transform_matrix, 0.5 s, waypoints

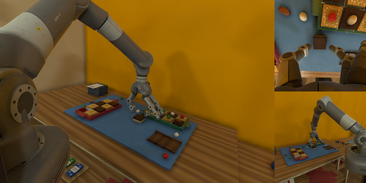R 547 -335 69, -2 -3 -100, -57 -82 4, 58, tips 0 -42 176, 30 125 157, 0 40 178, -30 125 157. Base. Camera -200 -232 437, 94 -10 -32, -8 -99 9
matrix: 0.818 -0.575 -0.024 0.547 -0.575 -0.818 -0.026 -0.335 -0.005 0.036 -0.999 0.069; gripper: 0.058; thumb: 0.000 -0.042 0.176; index: 0.030 0.125 0.157; middle: 0.000 0.040 0.178; ring: -0.030 0.125 0.157
base: 0.000 0.000 0.000

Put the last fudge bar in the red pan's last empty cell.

matrix: 0.818 -0.575 -0.024 0.547 -0.575 -0.818 -0.026 -0.337 -0.005 0.036 -0.999 0.047; gripper: 0.059; index: 0.030 0.126 0.157; ring: -0.030 0.124 0.157
